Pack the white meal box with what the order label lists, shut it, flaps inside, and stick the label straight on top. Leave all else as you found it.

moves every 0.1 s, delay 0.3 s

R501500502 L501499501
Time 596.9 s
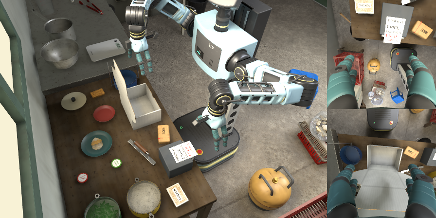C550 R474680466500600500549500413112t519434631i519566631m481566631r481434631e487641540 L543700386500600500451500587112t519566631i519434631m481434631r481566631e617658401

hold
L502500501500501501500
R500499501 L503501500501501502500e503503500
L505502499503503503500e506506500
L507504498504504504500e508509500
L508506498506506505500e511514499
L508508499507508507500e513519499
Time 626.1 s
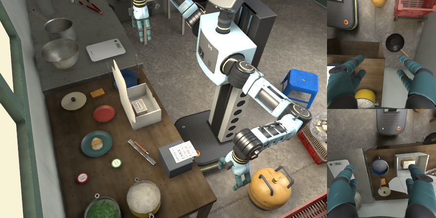C550 R474673518500600500529500404112t519434631i519566631m481566631r481434631e500641586 L559721353500600500541500409074t519545631i519455631m481455631r481545631e620689393

B503521416
B503522414
B504522414
B504521414
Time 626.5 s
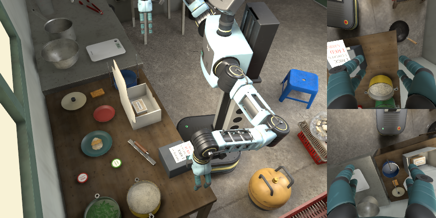C550 R479673533500600500508500400112t519434631i519566631m481566631r481434631e519641595 L525721354500600500520500402074t519545631i519455631m481455631r481545631e593689380

B503521415
B503520417
B503520421
B503518425
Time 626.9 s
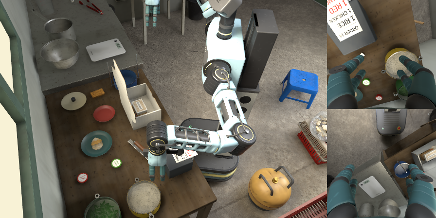C550 R488673549500600500483500401112t519434631i519566631m481566631r481434631e542641598 L489721363500600500495500400074t519545631i519455631m481455631r481545631e561689372

B502517430
B502516436
B502515442
B502513449
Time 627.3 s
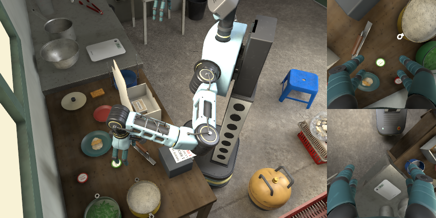C550 R500673561500600500461500408112t519434631i519566631m481566631r481434631e564641597 L458721380500600500473500404074t519545631i519455631m481455631r481545631e530689372

B501510458
B501508466
B500506475
B500504483
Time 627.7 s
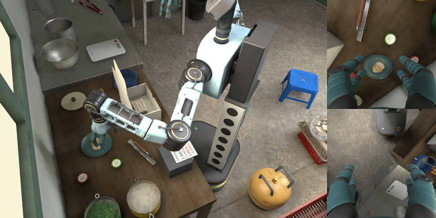C550 R510673568500600500445500416112t519434631i519566631m481566631r481434631e580641592 L438721397500600500456500410074t519545631i519455631m481455631r481545631e508689377

hold
hold
hold
L496499488500502500500t500494500i500504500m500505500r500495500e501494499 B500500499
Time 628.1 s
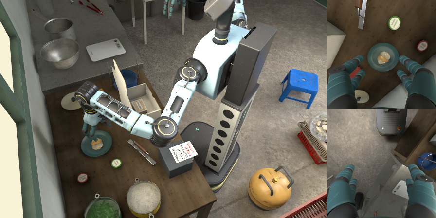C550 R516673571500600500439500421112t519434631i519566631m481566631r481434631e587641590 L430721406500600500450500414074t519545631i519455631m481455631r481545631e498689380

L491499474499504501500e502488498
L484499457499507501500i500504500e500487499
L480499447498510502500t500497500i500504500m500504500r500496500
L477499440498512502500t500497500i500504500m500504500r500496500
